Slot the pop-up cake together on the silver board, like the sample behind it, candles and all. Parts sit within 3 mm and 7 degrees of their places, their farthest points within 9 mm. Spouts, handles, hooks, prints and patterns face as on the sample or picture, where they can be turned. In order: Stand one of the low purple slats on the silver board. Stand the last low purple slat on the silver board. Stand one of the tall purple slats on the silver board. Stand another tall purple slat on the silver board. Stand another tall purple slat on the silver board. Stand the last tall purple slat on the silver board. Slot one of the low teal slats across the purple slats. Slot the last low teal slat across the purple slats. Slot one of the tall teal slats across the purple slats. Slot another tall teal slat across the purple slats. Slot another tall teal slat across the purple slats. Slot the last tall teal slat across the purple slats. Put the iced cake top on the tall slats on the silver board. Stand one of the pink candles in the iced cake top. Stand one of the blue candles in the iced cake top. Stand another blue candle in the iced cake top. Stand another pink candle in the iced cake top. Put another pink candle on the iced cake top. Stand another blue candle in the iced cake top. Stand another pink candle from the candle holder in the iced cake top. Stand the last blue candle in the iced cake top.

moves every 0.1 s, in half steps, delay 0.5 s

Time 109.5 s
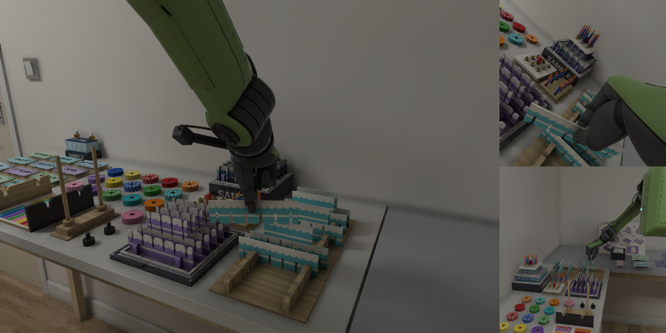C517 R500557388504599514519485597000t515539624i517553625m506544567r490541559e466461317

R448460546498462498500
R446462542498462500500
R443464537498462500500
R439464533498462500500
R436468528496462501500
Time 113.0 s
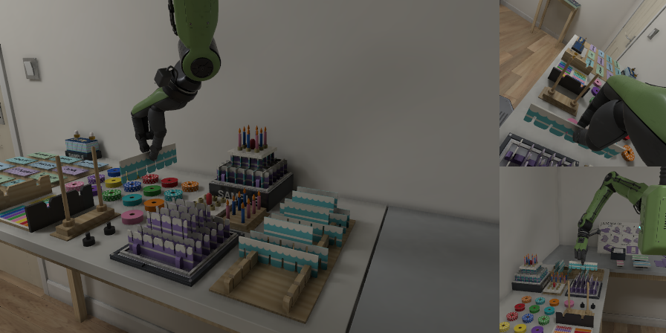C517 R450545416491600502416492554000t515539624i517553625m506544567r490541559e474438364

R499548504e500546500
R499546504e500546500
R499540504e500544500
R499532504t502506498e498536500
R500518502e500522500
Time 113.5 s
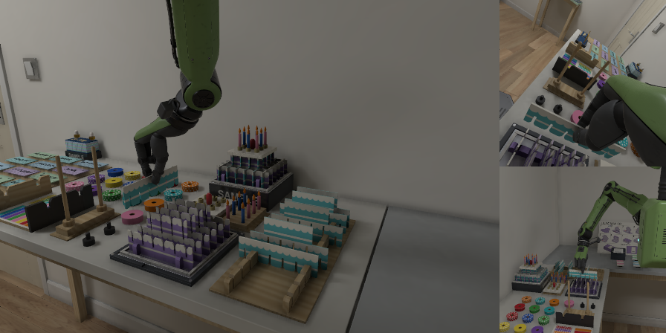C517 R450557416491600502416492554000t515539624i517553625m506544567r490541559e474451364

hold
hold
hold
hold
hold
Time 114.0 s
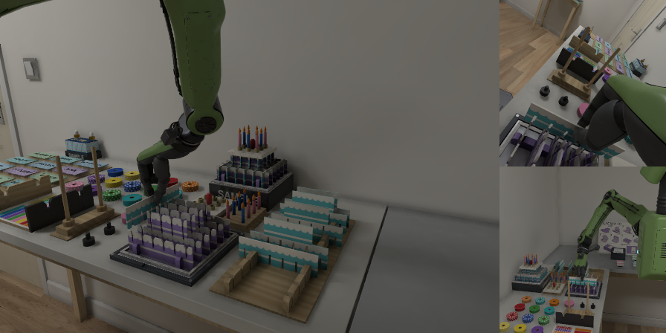C517 R450567416490599502416491554000t516539624i517553625m506544567r490541559e474462364

R498500500
hold
R498500500
hold
hold
R498498500500496500500
R498496500500492500500
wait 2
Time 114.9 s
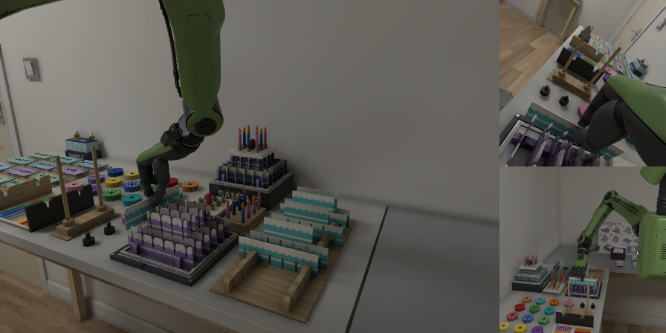C517 R449568416490599502416491554000t516539624i517553625m506544567r490541559e474463364

hold
R500504500
R500518502e500516502
R500534502e499532504
R500544502e500542502
R502540502e500540502
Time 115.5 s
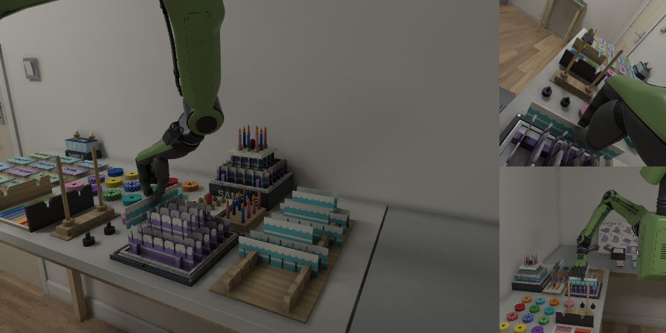C517 R449567416490600501415491551000t516539624i517553625m506544567r490541559e474462365

R500528500e500528502
hold
hold
hold
Rt500505499i501494498
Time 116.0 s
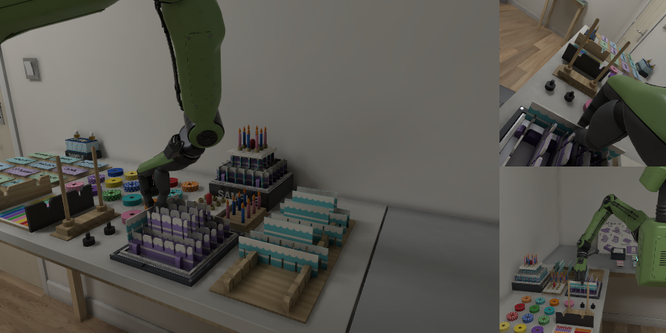C517 R449574416490600501415491551000t516539624i517553625m506544567r490541559e474468365

hold
hold
R500504500
R500514500e500512502
R500524500e500522502
